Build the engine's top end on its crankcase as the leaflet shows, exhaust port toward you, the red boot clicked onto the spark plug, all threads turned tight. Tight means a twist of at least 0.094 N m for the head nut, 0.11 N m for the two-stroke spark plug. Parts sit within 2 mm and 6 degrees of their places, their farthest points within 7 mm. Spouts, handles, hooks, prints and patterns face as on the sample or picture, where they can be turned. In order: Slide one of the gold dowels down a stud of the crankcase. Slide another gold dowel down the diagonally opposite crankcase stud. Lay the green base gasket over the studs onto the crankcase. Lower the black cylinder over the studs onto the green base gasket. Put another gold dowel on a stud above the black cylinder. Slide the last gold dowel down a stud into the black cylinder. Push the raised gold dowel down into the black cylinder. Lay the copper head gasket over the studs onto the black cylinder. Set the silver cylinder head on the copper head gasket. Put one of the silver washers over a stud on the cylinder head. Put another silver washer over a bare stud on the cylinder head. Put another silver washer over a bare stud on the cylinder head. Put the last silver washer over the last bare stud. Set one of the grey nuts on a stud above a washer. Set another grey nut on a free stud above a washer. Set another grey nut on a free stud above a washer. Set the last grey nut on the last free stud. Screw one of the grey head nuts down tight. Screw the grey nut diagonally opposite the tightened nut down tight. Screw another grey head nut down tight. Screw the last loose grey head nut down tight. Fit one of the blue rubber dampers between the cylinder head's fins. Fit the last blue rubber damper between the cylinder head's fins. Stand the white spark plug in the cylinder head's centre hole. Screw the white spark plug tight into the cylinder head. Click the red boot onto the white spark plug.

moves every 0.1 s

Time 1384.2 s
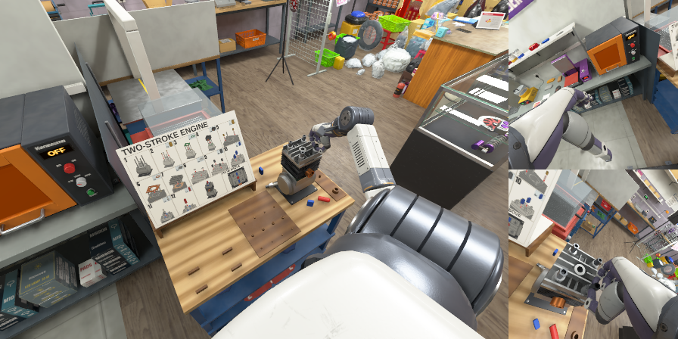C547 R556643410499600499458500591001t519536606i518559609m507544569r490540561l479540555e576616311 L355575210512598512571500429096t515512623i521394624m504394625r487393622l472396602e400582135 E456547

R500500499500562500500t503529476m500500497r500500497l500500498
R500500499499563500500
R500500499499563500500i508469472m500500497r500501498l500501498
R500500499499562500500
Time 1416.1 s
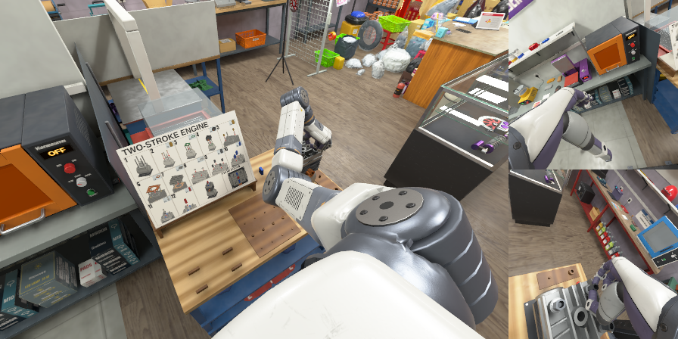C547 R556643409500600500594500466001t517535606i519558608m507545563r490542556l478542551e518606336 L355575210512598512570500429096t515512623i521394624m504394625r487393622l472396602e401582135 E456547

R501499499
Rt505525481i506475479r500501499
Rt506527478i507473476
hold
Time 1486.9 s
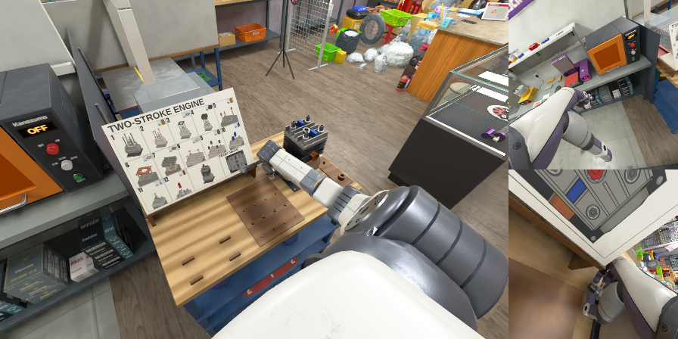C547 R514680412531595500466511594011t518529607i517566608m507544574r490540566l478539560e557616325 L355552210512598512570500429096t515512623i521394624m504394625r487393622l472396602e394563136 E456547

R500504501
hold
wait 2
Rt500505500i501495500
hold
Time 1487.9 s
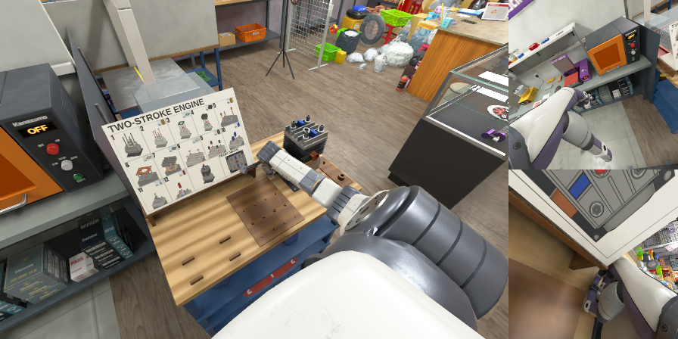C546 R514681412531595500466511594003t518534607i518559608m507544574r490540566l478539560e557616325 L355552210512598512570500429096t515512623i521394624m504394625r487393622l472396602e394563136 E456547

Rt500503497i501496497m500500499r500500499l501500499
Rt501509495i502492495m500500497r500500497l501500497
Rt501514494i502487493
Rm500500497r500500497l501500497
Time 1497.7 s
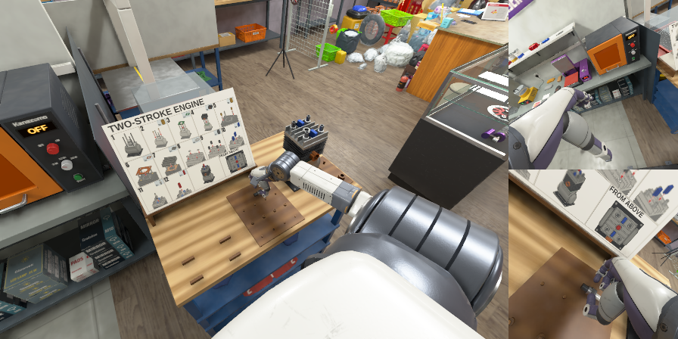C546 R503674384496599490443506582012t517528606i517567608m507543574r490541566l479539559e579613313 L355552210512598512570500429096t515512623i521394624m504394625r487393622l472396602e394563136 E456547

R519501509500507509500
R514501506500506507500
R509501504500504504500
R504500502500502502500
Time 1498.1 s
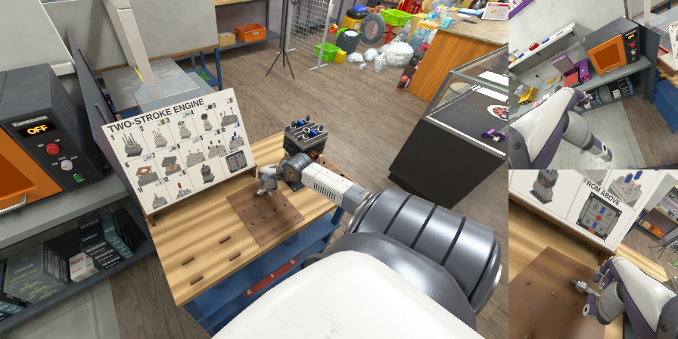C547 R508674387486599491449501586012t517528606i517567608m507543574r490541566l479539559e582613310 L355552210512598512570500429096t515512623i521394624m504394625r487393622l472396602e393564136 E456547

hold
hold
R501503500500500501500
R501507500499501502500
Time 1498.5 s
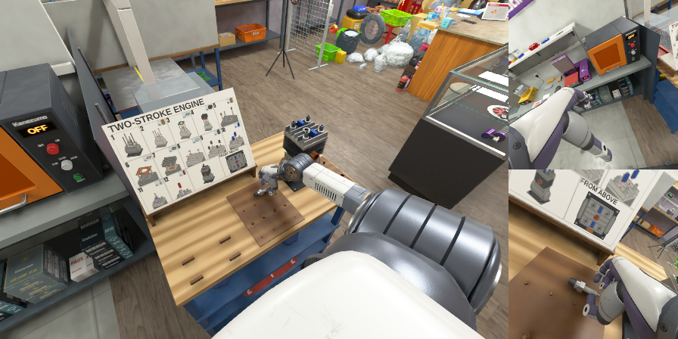C546 R509674387485598491450500587012t517528606i517567608m507543574r490541566l479539559e583613310 L355552210512598512570500429096t515512623i521394624m504394625r487393622l472396602e394563136 E456547

R501511500498501502500
R500513501498501502500
R501511501
R500508500
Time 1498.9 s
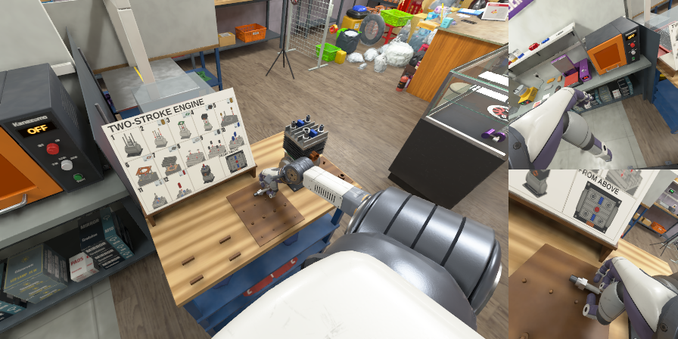C546 R509678387482598489451501587012t517528606i517567608m507543574r490541566l479539559e581614309 L355552210512598512570500429096t515512623i521394624m504394625r487393622l472396602e394563136 E456547

R500504500
hold
hold
hold
Rt500505500i500495500
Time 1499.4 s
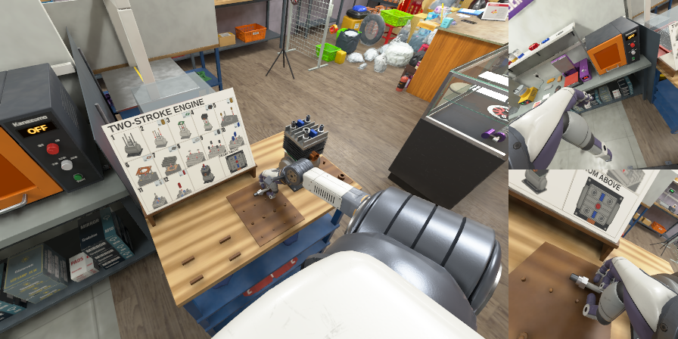C546 R509680387482598489451501587012t517528606i517567608m507543574r490541566l479539559e581614309 L355552210512598512570500429096t515512623i521394624m504394625r487393622l472396602e394563136 E456547

hold
Ri501495500
Ri501495500
Ri500495500
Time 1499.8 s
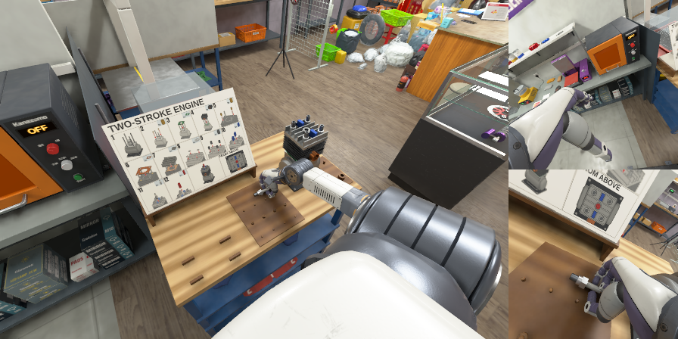C546 R509680387482598489451501587004t517533606i518560608m507543574r490541566l479539559e581614309 L355552210512598512570500429096t515512623i521394624m504394625r487393622l472396602e394563136 E456547

Rt500501500i500495500
Rt500503500i500495500
Rt501504500i501495500
Rt501502498i501498498m500500499r500500499
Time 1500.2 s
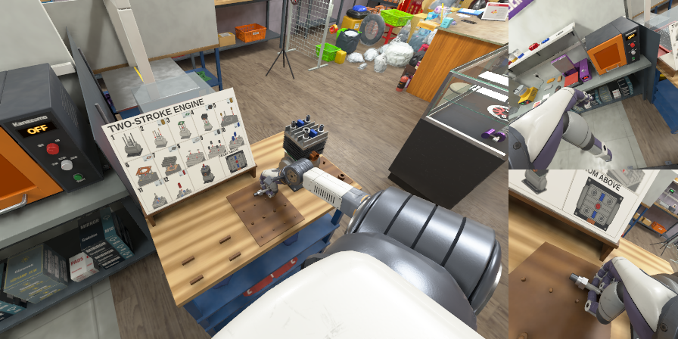C546 R509680387482598489451501587001t517534607i519556609m507543574r490541566l479539559e581614309 L355552210512598512570500429096t515512623i521394624m504394625r487393622l472396602e394563136 E456547

Rt501506496i501494495m500500497r500500497l500501498
Rt501511493i502490492l500500497
Rt501511494i502490494m500500497r500500497l501500497
Rt501512495i502489495m500500497r500500497l501501498
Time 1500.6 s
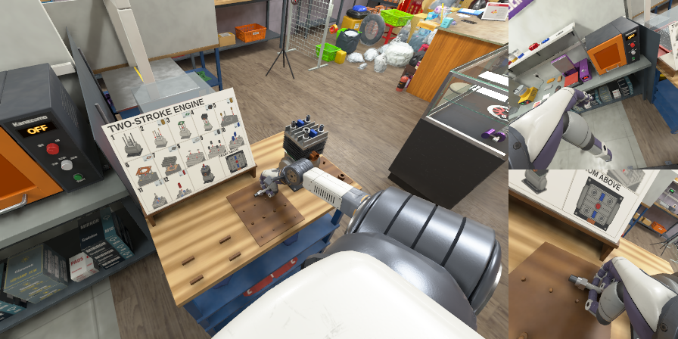C547 R509680387482598489451501587000t517535605i519555607m507543571r490540563l479539556e581614309 L355552210512598512570500429096t515512623i521394624m504394625r487393622l472396602e394563136 E456547

Rm500500497r500500497l501501498
Rt502511495m500500497r500500497l500500498
Rm500500497r500500497l500500498
hold
R500499500m500500497r500501497l500501498
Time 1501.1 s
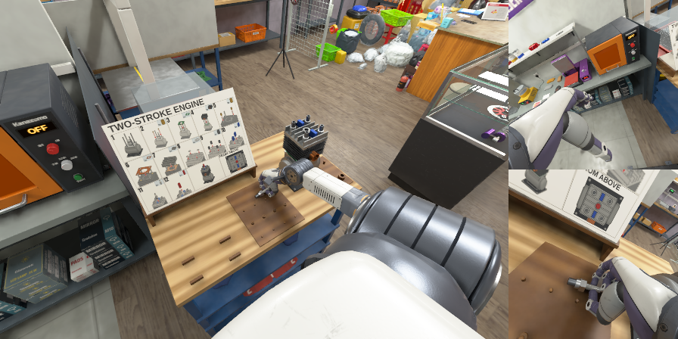C546 R509680387482598489451501587000t517535606i521555608m507543567r490540559l479540553e581614309 L355552210512598512570500429096t515512623i521394624m504394625r487393622l472396602e394563136 E456547

R500497500t502509495i500491494m500500497
R500494500t503508496i500491495
R500491500i501492495m500501498r500501499l500501499
R500489500t502508496i501493496
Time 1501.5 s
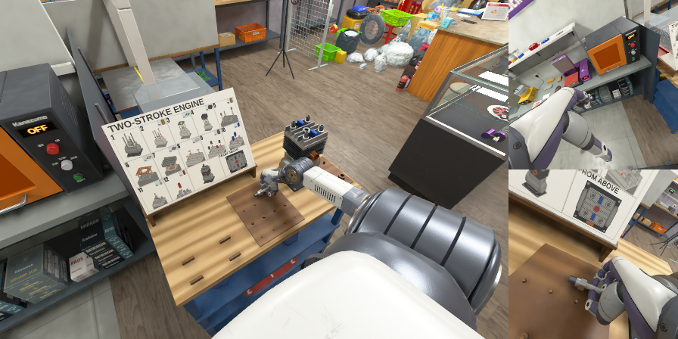C547 R509678387482598489451501587000t518535606i519555607m507544564r490541557l478541552e582614309 L355552210512598512570500429096t515512623i521394624m504394625r487393622l472396602e394563136 E456547

R500490500i501493496m500501499r499501499
R500492500r499501499
hold
hold
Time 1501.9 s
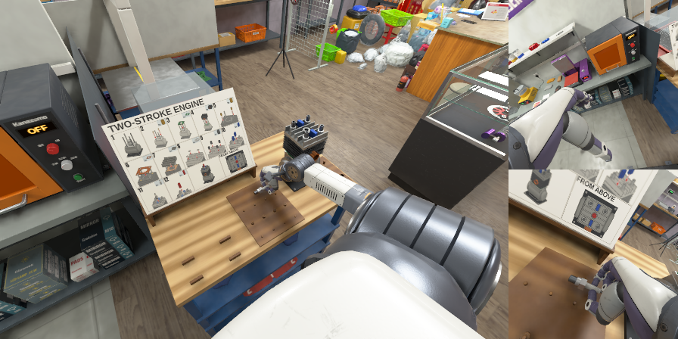C546 R509675387482598489451501587000t518535606i519555608m507545563r490543556l478542551e583613310 L355552210512598512570500429096t515512623i521394624m504394625r487393622l472396602e394563136 E456547

hold
R500494500501500498500t501507497
R501486501503501495500
R503473502506502489500
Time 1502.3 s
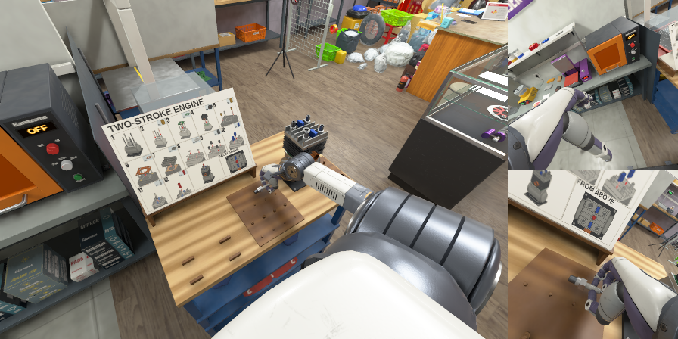C547 R509673387485598491452501587000t518535606i519555607m507545563r490543556l478542551e583612310 L355552210512598512570500429096t515512623i521394624m504394625r487393622l472396602e394563136 E456547

R505463504509504484500
R509451507511506479500
R512445510512507477500
R515442512512507475500
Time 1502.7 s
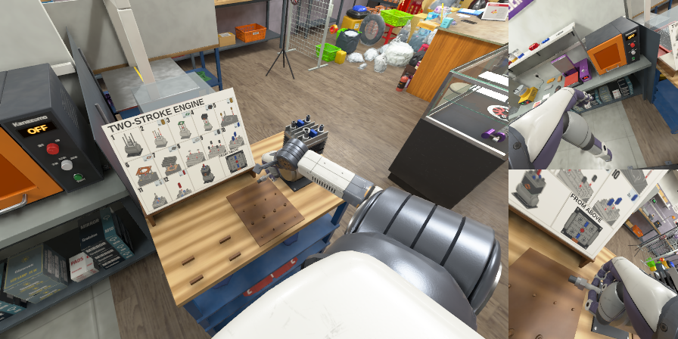C546 R514656390509600504458500591000t518535606i519555607m507545563r490543556l478542551e584609313 L355552210512598512570500429096t515512623i521394624m504394625r487393622l472396602e394563136 E456547

R516444513511507474500
R517444513510507474500
R518445514509507474500
R519445514509507473500
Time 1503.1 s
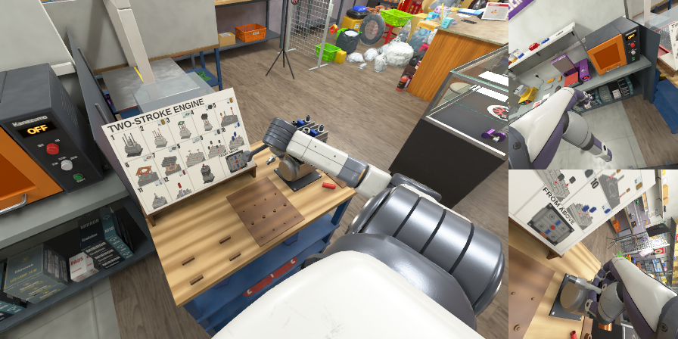C547 R521634396542589516466499594000t518535606i519555607m507545563r490543556l478542551e581602324 L355552210512598512570500429096t515512623i521394624m504394625r487393622l472396602e394563136 E456547

R520447515508507473500
R522448516508507473500
R524451518507507473500
R528458521507507472500
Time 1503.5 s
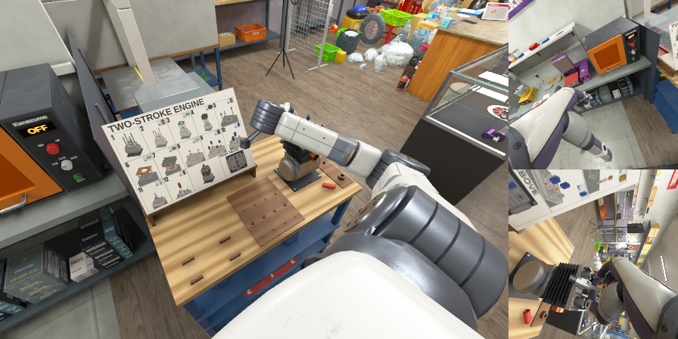C546 R531613402572567519475499597000t518535606i519555607m507545563r490543556l478542551e576593335 L355552210512598512570500429096t515512623i521394624m504394625r487393622l472396602e394563136 E456547

R531466523507507472500
R532479523506506474500
R528491521504505478500
R522503516503503484500
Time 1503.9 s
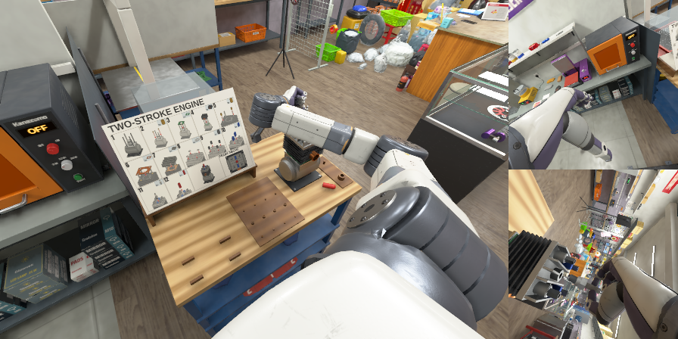C546 R543603410591538517483498598000t518535606i519555607m507545563r490543556l478542551e575588339 L355552210512598512570500429096t515512623i521394624m504394625r487393622l472396602e394563136 E456547

R514509511502502489500
R507512505
R502511502
R500507500
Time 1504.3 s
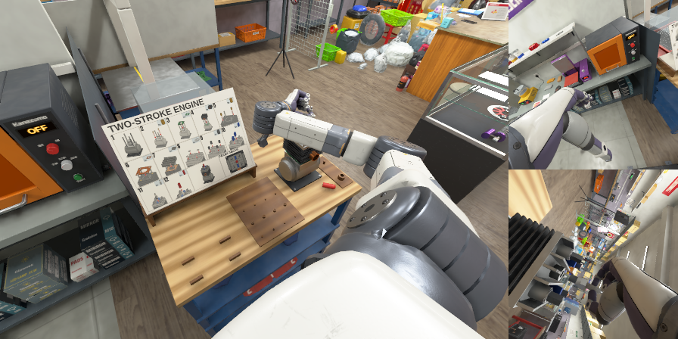C547 R547606413595528515484498599000t518535606i519555607m507545563r490543556l478542551e575589339 L355552210512598512570500429096t515512623i521394624m504394625r487393622l472396602e394563136 E456547

hold
hold
R500500500
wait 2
R500502500500500499500
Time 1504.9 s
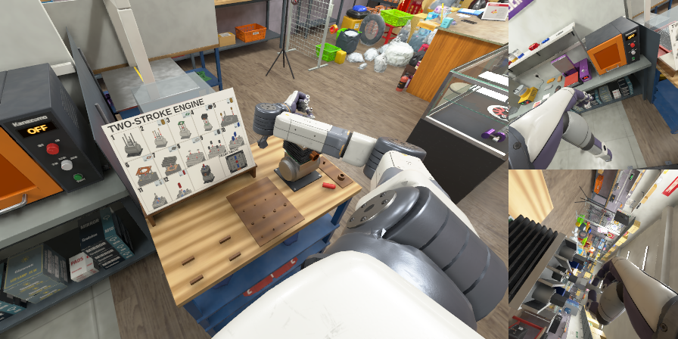C547 R547607413595529516484498599000t518535606i519555607m507545563r490543556l478542551e575589339 L355552210512598512570500429096t515512623i521394624m504394625r487393622l472396602e394563136 E456547

R500504500
R500505500499500499500
R500505501
hold
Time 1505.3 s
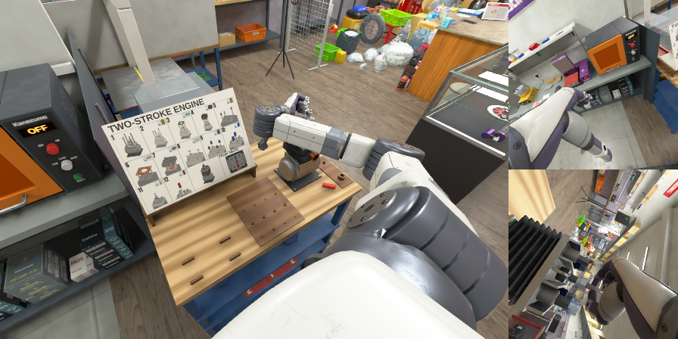C547 R547609414595528515484499599000t518535606i519555607m507545563r490543556l478542551e574590338 L355552210512598512570500429096t515512623i521394624m504394625r487393622l472396602e394563136 E456547

R500501500
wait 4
R500502500
R500504500
R500506500
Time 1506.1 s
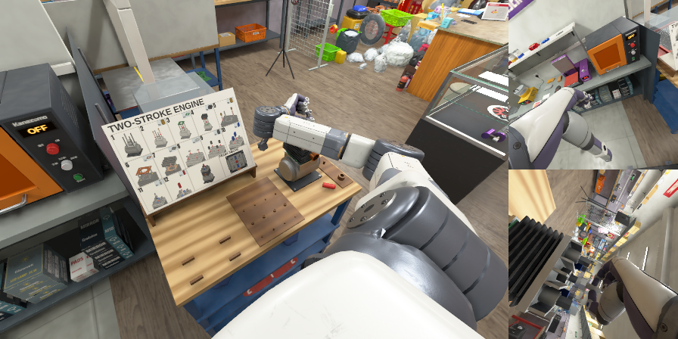C547 R547609414595528515484499599000t518535606i519555607m507545563r490543556l478542551e574590338 L355552210512598512570500429096t515512623i521394624m504394625r487393622l472396602e394563136 E456547

R500506500
R500506500
R500507500
R500507500
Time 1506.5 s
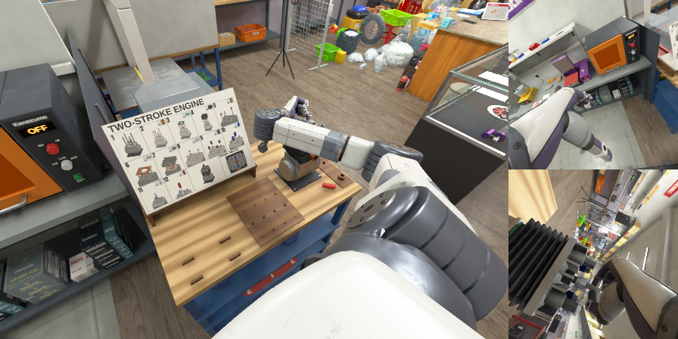C547 R547611414595527515484499599000t518535606i519555607m507545563r490543556l478542551e574591338 L355552210512598512570500429096t515512623i521394624m504394625r487393622l472396602e394563136 E456547

R500506500t501508496i501494497
R501500501
hold
hold
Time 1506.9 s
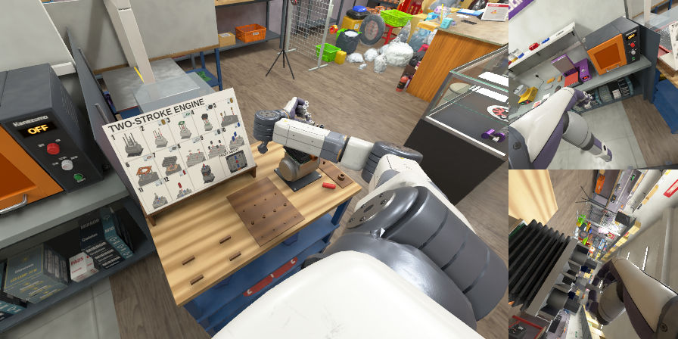C546 R547612414595528515484499599000t517535606i519555607m507545563r490543556l478542551e574591338 L355552210512598512570500429096t515512623i521394624m504394625r487393622l472396602e394564136 E456547

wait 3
Rt501505498i501496498
Rt500501500i500499500
Rt500498500i500502500
Rt500496500i500504500
Rt500493500i499509500m500500502r500499501l500499501
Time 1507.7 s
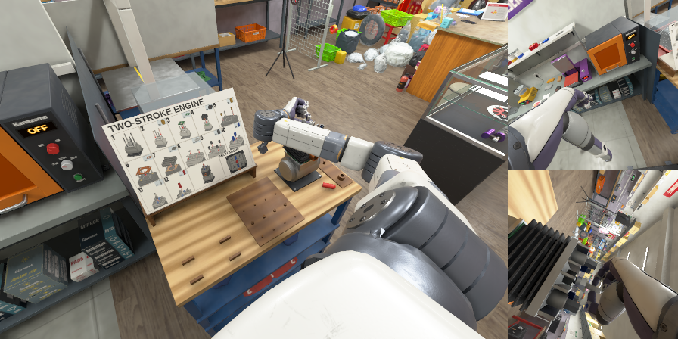C546 R547612414595527515484499599004t518532606i519557607m507545563r490543556l478542551e574591338 L355552210512598512570500429096t515512623i521394624m504394625r487393622l472396602e394564136 E456547

Rt500492501i499509500m500499506r501497503l500500503
Rt500497500i499506500r500498506l500499503
Rt500501500m500500506l501498506
Rm499500506r500500503
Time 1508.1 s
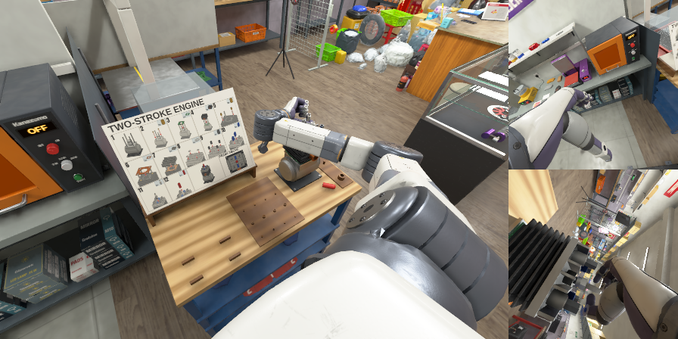C546 R547612414595528515484499599013t517527607i518566608m507544569r490540561l478540555e574591338 L355552210512598512570500429096t515512623i521394624m504394625r487393622l472396602e394563136 E456547

Rr500500502l500500503
Rm500500503r500500502l500500502
Rr500500502
Rr500500502
Rr500500502
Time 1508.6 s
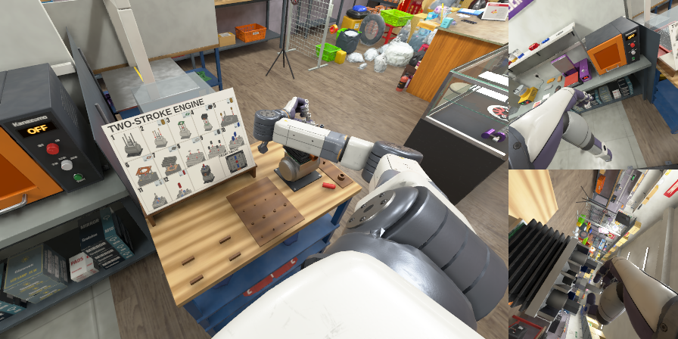C546 R547612414595528515484499599012t517528607i518566608m506544574r490540566l478539559e574591338 L355552210512598512570500429096t515512623i521394624m504394625r487393622l472396602e394563136 E456547

hold
hold
R500497500e499497500 L500497500e500497500
R500490500e499490500 L500490500e500490500
R500481500e500481500 L500481500e500481500
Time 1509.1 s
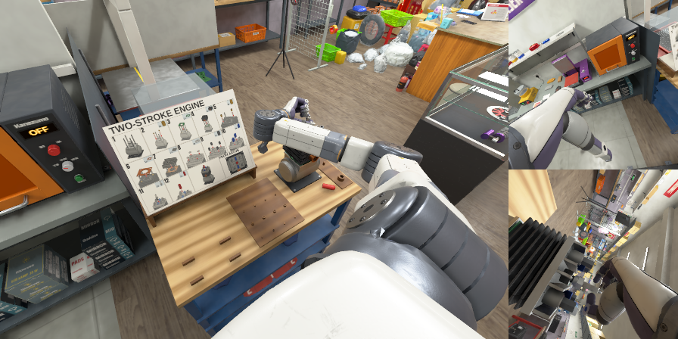C547 R547612414595528515484499599012t517528607i518566608m506544574r490540566l478539559e574591338 L355552210512598512570500429096t515512623i521394624m504394625r487393622l472396602e394563136 E456547

R500474499e500475501 L500474500e500474500
R500469499e500473501 L500469500e499470500
R500470500e500473501 L500470500e499471500
R500473500e500474501 L500473500e500474500
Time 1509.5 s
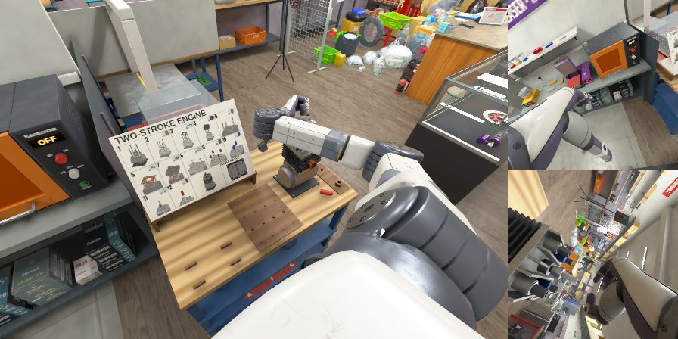C546 R547610414595528515484499599012t517528607i518566608m506544574r490540566l478539559e574591338 L355550210512598512570500429096t515512623i521394624m504394625r487393622l472396602e393562136 E456547

R500476500e500476500 L500477500e500477500
R500477500e500477500 L500477500e500477500
R500477500e499477500 L500478500e500477500
R500481500e499478500 L500480500e501480500
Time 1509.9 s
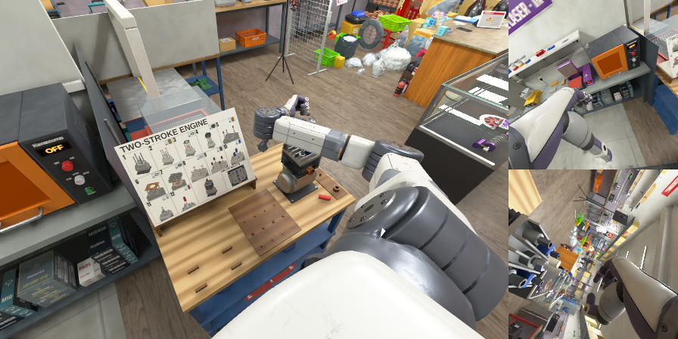C546 R547610413595528515484499599012t517528607i518566608m506544574r490540566l478539559e574592338 L355551210512598512570500429096t515512623i521394624m504394625r487393622l472396602e393563136 E456547

R500486500e499482499 L500486500e501485500
hold
R500499500
hold
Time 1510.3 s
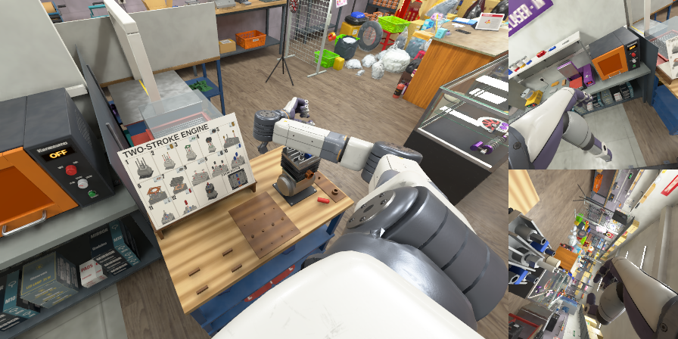C546 R547612413595528515484499599012t517528607i518566608m506544574r490540566l478539559e574591338 L355552210512598512570500429096t515512623i521394624m504394625r487393622l472396602e394564136 E456547

hold
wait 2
R500500500499500500500
R501502501497501502500
R502505501493501505500
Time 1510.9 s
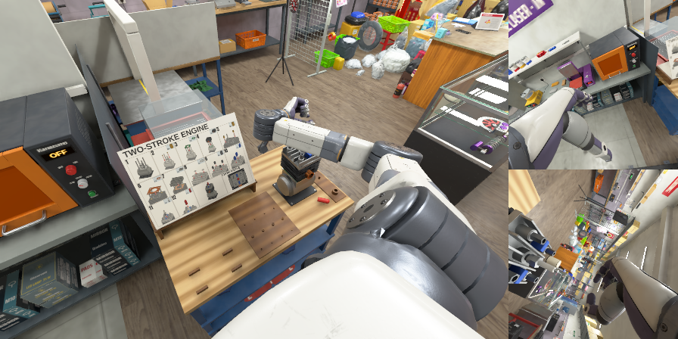C546 R547612414595528515485501599012t517528607i518566608m506544574r490540566l478539559e574591338 L355552210512598512571500429096t515512623i521394624m504394625r487393622l472396602e394563136 E456547

R502509501489501508500e499505497
R503511501486500511500e499508496
R503514501483499514500e499510495
R502515501481498518500e500508495
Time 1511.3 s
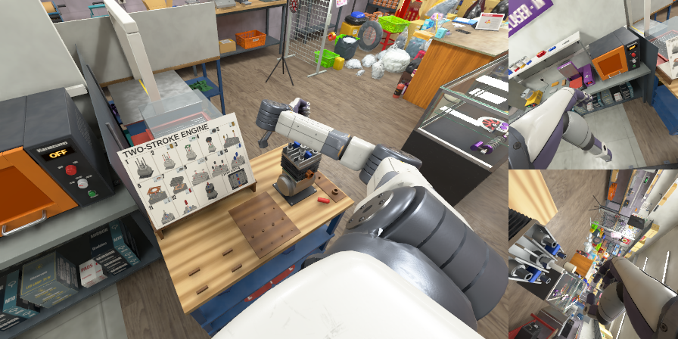C546 R548617414590543508484516597012t517528607i518566608m506544574r490540566l478539559e573593337 L355552210512598512570500429096t515512623i521394624m504394625r487393622l472396602e394563136 E456547

R500517500480497521500e499510493
R499516499480495524500e500511492
R497515498481493527500e501512491
R496510498484492530500e502512490
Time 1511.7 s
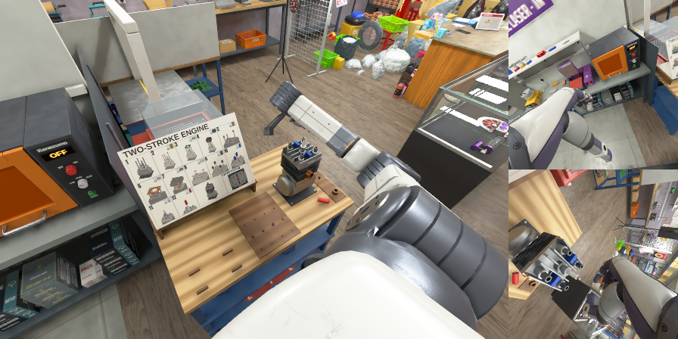C547 R547624413573569498470534589012t517528607i518566608m506544574r490540566l478539559e573597334 L355552210512598512570500429096t515512623i521394624m504394625r487393622l472396602e394564136 E456547

R495505498487491531500e501512489
R496501498491490531500e502512489
R497497499495490531500e502512489
R499493500498492529500
